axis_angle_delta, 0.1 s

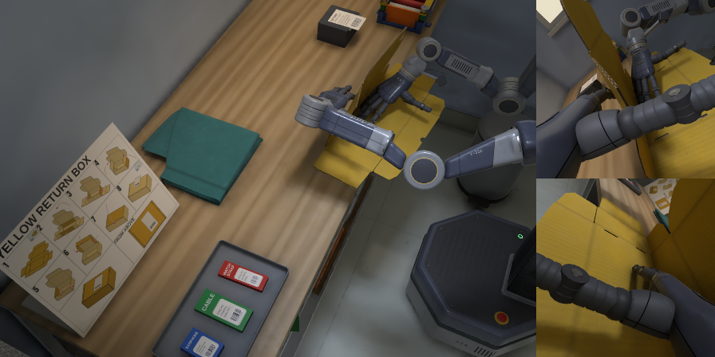R 506 -46 782, 6 9 -99, 50 86 11, 96, tips 122 1 31, 33 138 103, 5 154 102, -16 139 103, -34 115 94. L 605 158 905, -1 -24 -97, 5 97 -24, 96, tips 122 -1 31, 27 -132 108, 4 -154 102, -17 -137 105, -33 -114 95. Base. Camera 312 1185 2008, 27 -54 -79, -90 -44 -1

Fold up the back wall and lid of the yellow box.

right position: -0.3 0.0 -1.0; rotation: -0.78 0.59 0.20 3.7; thumb: 0.0 0.0 0.0; index: 0.0 -1.1 0.9; middle: 0.0 0.0 0.0; ring: -0.1 0.1 -0.3; little: -0.1 0.0 0.0
left position: -3.5 0.5 -2.3; rotation: -0.56 0.78 -0.27 0.4; thumb: 0.0 0.1 -0.1; index: 0.2 0.0 0.0; middle: 0.0 0.0 0.0; ring: 0.0 0.0 0.0; little: 0.0 0.0 0.0
base: 0.0 0.0 0.0
